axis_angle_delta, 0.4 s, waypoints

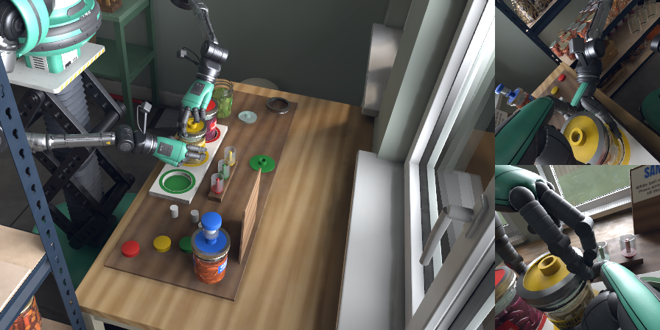R 418 -34 63, 22 80 -56, 96 -26 0, 72, tips 15 4 124, 24 91 126, 6 91 125, -10 43 56, -22 42 51. L 419 -26 147, 1 0 -100, 21 98 0, 84, tips 15 1 125, 24 -99 126, 6 -97 126, -10 -43 56, -22 -41 51. Base. Camera 806 -1078 963, -14 74 -65, 97 25 7

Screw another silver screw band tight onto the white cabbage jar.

right position: 0.0 -0.1 0.1; rotation: 0.30 0.15 0.94 0.1; gripper: 5.7; thumb: 0.1 3.1 -0.3; index: -0.1 -1.6 0.0; middle: 0.0 -1.4 -0.1; ring: 0.0 0.0 0.0; little: 0.0 0.0 0.0
left position: 0.3 0.1 -0.2; rotation: 0.01 0.00 -1.00 39.0; gripper: 6.9; thumb: 0.0 -3.4 -0.2; index: -0.2 1.4 0.2; middle: 0.1 1.5 0.0; ring: 0.0 0.0 0.0; little: 0.1 0.0 0.1
base: 0.0 0.0 0.0
